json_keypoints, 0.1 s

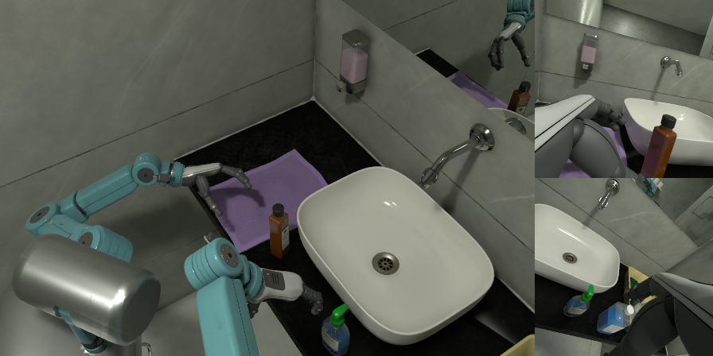R 466 37 317, 0 0 -100, 100 0 0, 96, tips 15 -12 123, 21 106 124, 4 106 125. L 403 439 167, 58 -62 -53, -79 -58 -19, 86, tips 15 3 124, 21 -97 125, 4 -97 125. Base. Camera 408 -455 1235, 6 66 -75, 99 -14 -4
{"right": {"points": [466.4, 37.1, 436.6, 408.4, 37.2, 316.6, 524.4, 37.1, 316.5], "thumb": [15.0, -12.0, 123.1], "index": [21.2, 105.6, 124.3], "middle": [4.0, 106.3, 125.3]}, "left": {"points": [333.3, 514.1, 230.5, 360.6, 408.9, 157.1, 444.5, 469.9, 177.1], "thumb": [15.3, 3.4, 124.3], "index": [21.1, -97.4, 125.2], "middle": [4.2, -97.1, 125.2]}, "base": [0.0, 0.0, 0.000]}

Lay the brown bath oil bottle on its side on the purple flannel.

{"right": {"points": [466.5, 37.1, 436.5, 408.4, 37.2, 316.5, 524.4, 37.1, 316.4]}, "left": {"points": [329.7, 515.1, 197.2, 368.6, 403.9, 139.6, 447.1, 473.0, 156.6], "thumb": [15.4, 3.6, 124.3], "index": [21.1, -97.2, 125.1], "middle": [4.2, -96.6, 125.2]}}
